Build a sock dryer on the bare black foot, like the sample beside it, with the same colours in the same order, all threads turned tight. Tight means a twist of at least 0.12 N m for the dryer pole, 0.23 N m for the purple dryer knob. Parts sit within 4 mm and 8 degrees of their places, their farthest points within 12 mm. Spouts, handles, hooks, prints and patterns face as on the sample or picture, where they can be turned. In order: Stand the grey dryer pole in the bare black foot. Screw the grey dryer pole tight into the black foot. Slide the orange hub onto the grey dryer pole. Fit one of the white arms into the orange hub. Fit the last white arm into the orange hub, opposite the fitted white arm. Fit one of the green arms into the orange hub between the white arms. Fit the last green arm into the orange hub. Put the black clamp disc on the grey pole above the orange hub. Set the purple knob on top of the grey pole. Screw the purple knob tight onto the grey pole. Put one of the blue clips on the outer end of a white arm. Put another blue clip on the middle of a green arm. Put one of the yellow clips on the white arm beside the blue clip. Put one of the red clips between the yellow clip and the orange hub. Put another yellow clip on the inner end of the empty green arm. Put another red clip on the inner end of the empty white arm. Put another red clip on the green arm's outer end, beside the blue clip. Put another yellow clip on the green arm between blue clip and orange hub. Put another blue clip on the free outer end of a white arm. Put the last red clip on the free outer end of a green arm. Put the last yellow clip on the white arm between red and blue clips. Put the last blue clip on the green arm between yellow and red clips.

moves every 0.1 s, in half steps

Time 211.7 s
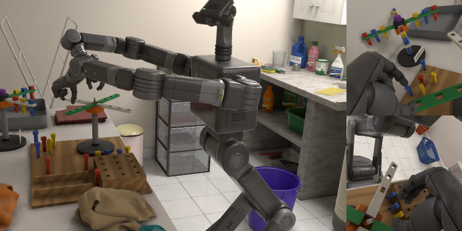C517 R421607678503600496589495455031t515524624i523569625m506569625r490540566l479539560e458571728 L400612644500593537591515462018t515476625i516431626m507456568r490458560l478460555e485575570

L504456499m499500505r500502504l501502503
L504478499m499500502
Lm500500502
Li499500500m500500502r500500502l500500501
Ll500500501
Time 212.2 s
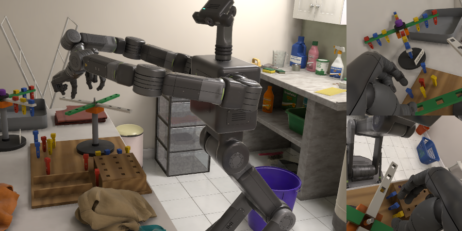C517 R421607678503600496589495455030t515524624i523569625m506569625r490540566l479539560e458571728 L400607645500593537591515462018t515476625i515431626m506456573r490461565l479462558e485573570

Lm500500501r500499501
Ll500499501
hold
R502496498
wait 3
B500498501
B499493503
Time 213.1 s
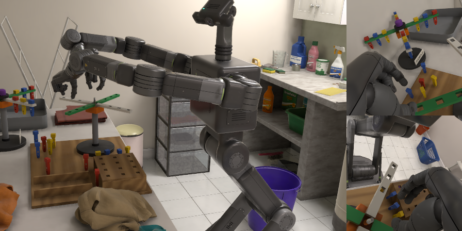C517 R421607678503600496589495455030t515524624i523569625m506569625r490540566l479539560e458571728 L400607644500593537591515462018t515476625i515430626m506456574r490460566l478461559e485573571

B498485506
B498477509
B497468512
R501500504 B496461515
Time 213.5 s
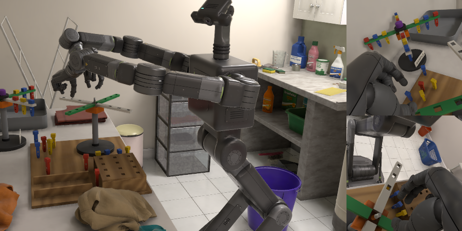C517 R418606682503600497590496457030t515524624i523569625m506569625r490540566l479539560e454571735 L398606648499593537592515464018t515476625i515430626m506456574r490460566l478461559e485573578

B496456518
B496451520
B496448520
B495446521
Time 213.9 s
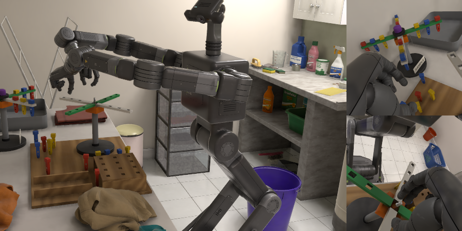C517 R410607697504600497593495463030t515524624i523569625m506569625r490540566l479539560e443571749 L392607662497593537594515470018t515476625i515430626m506456574r490460566l478461559e483573595

B495444522
B495444522
B496446521
B496450520
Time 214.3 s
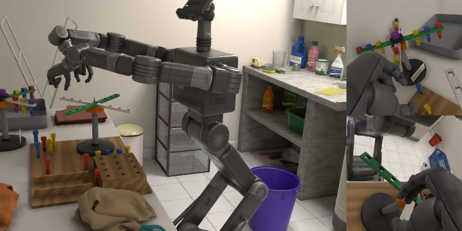C517 R400607711504600497595495469030t515524624i523569625m506569625r490540566l479539560e429571766 L384607675495593536596515477018t515476625i515430626m506456574r490460566l478461559e480573614

B496454519
B496459517
B497465514
B498472511
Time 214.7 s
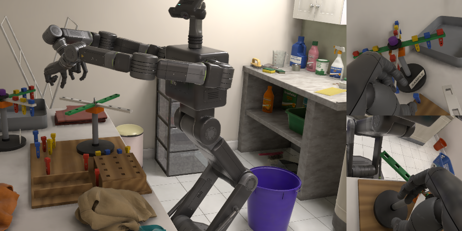C517 R393607720504600497596495474030t515524624i523569625m506569625r490540566l479539560e418571777 L379607683493593536597515481018t515476625i515430626m506456574r490460566l478461559e477573628

B498479508
B498488505
hold
L507496495
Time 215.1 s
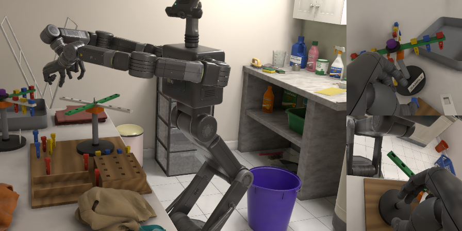C517 R389607724504600497597495476030t515524624i523569625m506569625r490540566l479539560e415571781 L376607687492593536598515483018t515476625i515430626m506456574r490460566l478461559e476573633

hold
hold
hold
L501498506500500500500
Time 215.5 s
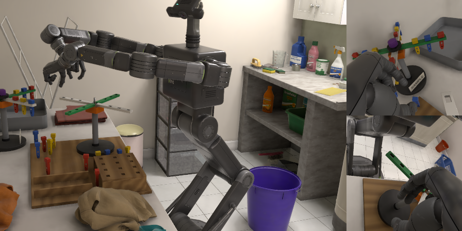C517 R389607724504600497597495476030t515524624i523569625m506569625r490540566l479539560e415571781 L376607686492593536597515483018t515476625i515430626m506456574r490460566l478461559e476573633

L504498501
hold
hold
hold
